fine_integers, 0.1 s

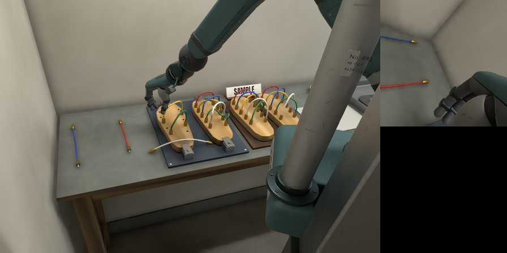R 270 550 95, 3 -1 -100, 34 94 0, 22, tips 15 28 124, 21 65 126, 4 65 125. Base. Camera -436 279 612, 77 18 -61, 27 -96 6
26976,55014,9518,5422,30653,-22,2182,1460,2848,12447,2132,6542,12611,432,6517,12508,0,0,0

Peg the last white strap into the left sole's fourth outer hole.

25061,54290,11202,6484,31016,1012,2318,1467,2780,12451,2134,6526,12587,435,6568,12507,-2,0,-2
